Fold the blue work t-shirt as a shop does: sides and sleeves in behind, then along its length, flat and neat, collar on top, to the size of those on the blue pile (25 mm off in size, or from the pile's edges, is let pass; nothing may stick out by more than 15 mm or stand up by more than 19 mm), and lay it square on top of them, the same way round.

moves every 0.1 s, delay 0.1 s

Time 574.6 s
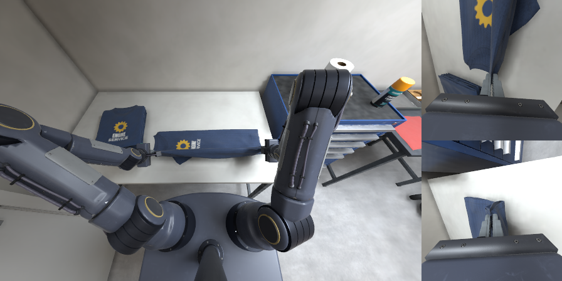C557 R574675350497583556504556417004e558550309 L419675343498583556503556417004e402554287 E500557

R501475520497500500500 L500473521
R502483513498501499500 L501481514498500500500
R501490507498500500500 L500489507
R500491507 L499490507499500500500
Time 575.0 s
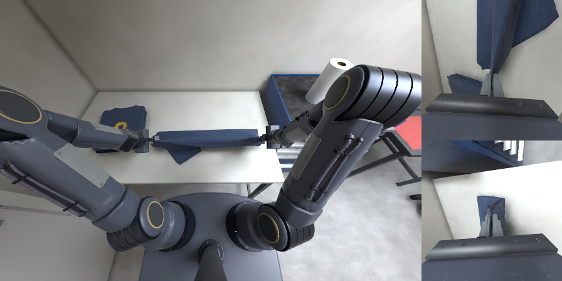C557 R574664359498585552503552415004e567543297 L419664353498585552503552415004e415544286 E500557

R501491506499500500500 L500490507
R501490507e537506484 L500490507499500500500
R502488508499500499500e537508484 L500489507
R502484511e528507487 L500485510499500500500
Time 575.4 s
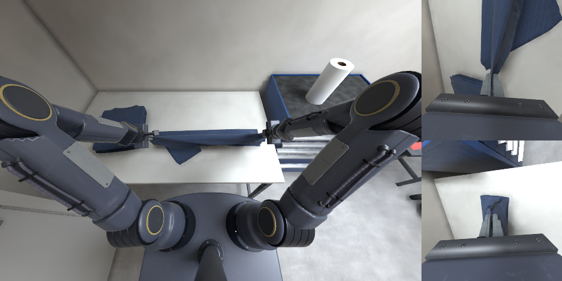C557 R574661362498586551504551414004e580544290 L419660356498586551503551414004e422542286 E500557

R500476518498500500500e520505490 L499476518498500500500
R500469524498500500500e515504492 L499469524497500500500
R499467524497500500500 L500466525
R499467522498500500500 L499467522498499501500
